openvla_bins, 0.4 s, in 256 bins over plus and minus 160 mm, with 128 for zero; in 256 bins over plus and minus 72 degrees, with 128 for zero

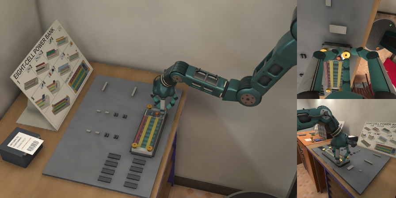R 64 37 1726, 0 73 69, 79 42 -45, 27, tips 0 -22 153, 19 11 153, -19 11 152. Base. Camera 1267, 0 -73 -68

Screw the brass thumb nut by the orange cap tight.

128 128 128 128 130 130 27 128 133 128 124 125 128 132 126 128 128 128 128
